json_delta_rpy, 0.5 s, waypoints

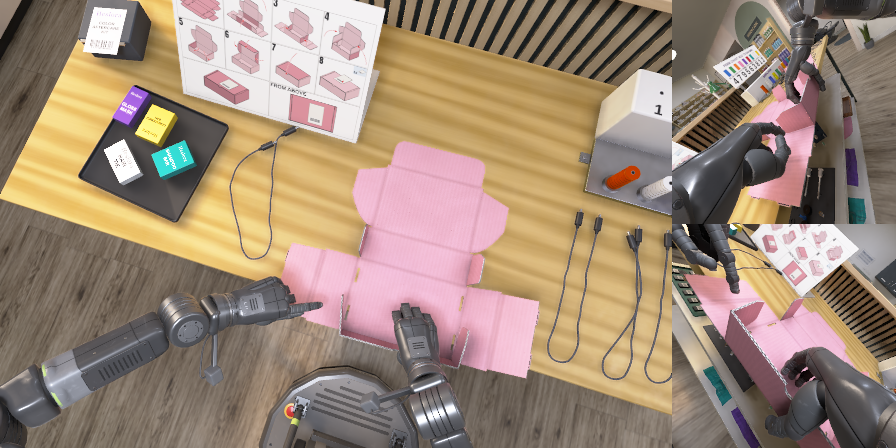R 395 -7 875, 4 2 -100, 91 41 4, 62, tips 15 8 124, 20 84 125, 3 85 125, -13 78 122, -28 80 109. L 382 227 898, 19 -25 -95, -50 81 -31, 0, tips 33 -78 94, 29 -110 121, 6 -40 64, -10 -37 59, -22 -37 55. Base. Camera 369 111 1823, 21 8 -97, 31 -95 -1

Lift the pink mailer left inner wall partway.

{"right": {"position": {"x": -1.8, "y": -0.9, "z": -8.4}, "rotation": {"roll": -0.8, "pitch": 1.4, "yaw": 0.2}, "grip": 0.61, "thumb": {"thumb_x": 0.9, "thumb_y": 1.6, "thumb_z": 0.2}, "index": {"index_x": 0.4, "index_y": -3.3, "index_z": 0.3}, "middle": {"middle_x": 0.3, "middle_y": -1.5, "middle_z": 0.2}, "ring": {"ring_x": 0.0, "ring_y": -0.2, "ring_z": 0.0}, "little": {"little_x": 0.4, "little_y": 0.3, "little_z": -0.6}}, "left": {"position": {"x": -20.6, "y": 16.0, "z": -10.1}, "rotation": {"roll": -7.8, "pitch": -6.4, "yaw": 5.5}, "thumb": {"thumb_x": 0.1, "thumb_y": 0.1, "thumb_z": 0.0}, "index": {"index_x": 0.1, "index_y": 0.0, "index_z": 0.0}, "middle": {"middle_x": -0.4, "middle_y": 0.2, "middle_z": 0.3}, "ring": {"ring_x": -0.1, "ring_y": 0.0, "ring_z": -0.2}, "little": {"little_x": 0.1, "little_y": 0.0, "little_z": 0.0}}}
